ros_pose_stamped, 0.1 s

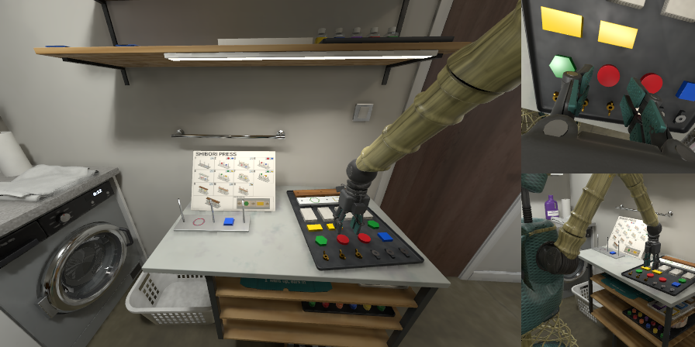R 584 -428 78, 0 0 -100, -20 -98 0, 54. Base. Camera 141 -17 539, 89 -16 -43, -18 -98 0
pose: {position: {x: 0.5840, y: -0.4276, z: 0.0784}, orientation: {x: -0.995, y: 0.100, z: 0.000, w: 0.001}}
gripper: {position: 0.0536}
base: {forward: 0.0000, left: 0.0000, turn_left: 0.000}

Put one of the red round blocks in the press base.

pose: {position: {x: 0.5840, y: -0.4279, z: 0.0733}, orientation: {x: -0.995, y: 0.100, z: 0.000, w: 0.001}}
